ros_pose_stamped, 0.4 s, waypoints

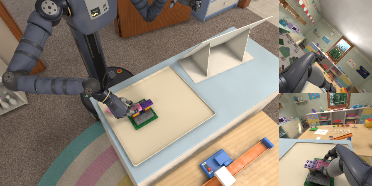R 582 -212 901, 20 65 -73, 94 -33 -4, 7, tips 16 30 124, 18 59 125, 6 44 66, -10 42 57, -22 41 52. L 486 212 1165, 52 -86 -1, -84 -51 -18, 96, tips 15 12 123, 21 -106 124, 4 -106 125, -13 -107 122, -28 -104 102. Camera 906 -482 1662, -40 38 -84, 72 70 -3
right_pose: {position: {x: 0.5824, y: -0.2121, z: 0.9008}, orientation: {x: -0.764, y: -0.532, z: -0.288, w: 0.224}}
right_gripper: {position: 0.0066}
right_thumb: {thumb_x: 0.0158, thumb_y: 0.0300, thumb_z: 0.1238}
right_index: {index_x: 0.0178, index_y: 0.0595, index_z: 0.1252}
right_middle: {middle_x: 0.0063, middle_y: 0.0438, middle_z: 0.0655}
right_ring: {ring_x: -0.0100, ring_y: 0.0423, ring_z: 0.0573}
right_little: {little_x: -0.0218, little_y: 0.0407, little_z: 0.0519}
left_pose: {position: {x: 0.4863, y: 0.2120, z: 1.1645}, orientation: {x: 0.586, y: -0.405, z: 0.640, w: 0.288}}
left_gripper: {position: 0.0960}
left_thumb: {thumb_x: 0.0150, thumb_y: 0.0120, thumb_z: 0.1231}
left_index: {index_x: 0.0211, index_y: -0.1056, index_z: 0.1242}
left_middle: {middle_x: 0.0040, middle_y: -0.1062, middle_z: 0.1253}
left_ring: {ring_x: -0.0126, ring_y: -0.1069, ring_z: 0.1215}
left_little: {little_x: -0.0281, little_y: -0.1044, little_z: 0.1022}

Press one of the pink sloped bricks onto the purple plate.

right_pose: {position: {x: 0.5794, y: -0.2131, z: 0.9118}, orientation: {x: -0.751, y: -0.552, z: -0.281, w: 0.227}}
right_gripper: {position: 0.0303}
right_thumb: {thumb_x: 0.0149, thumb_y: 0.0149, thumb_z: 0.1243}
right_index: {index_x: 0.0152, index_y: 0.0779, index_z: 0.1252}
right_middle: {middle_x: 0.0063, middle_y: 0.0439, middle_z: 0.0744}
right_ring: {ring_x: -0.0099, ring_y: 0.0412, ring_z: 0.0636}
right_little: {little_x: -0.0209, little_y: 0.0392, little_z: 0.0593}
left_pose: {position: {x: 0.4851, y: 0.2116, z: 1.1656}, orientation: {x: 0.585, y: -0.406, z: 0.641, w: 0.288}}
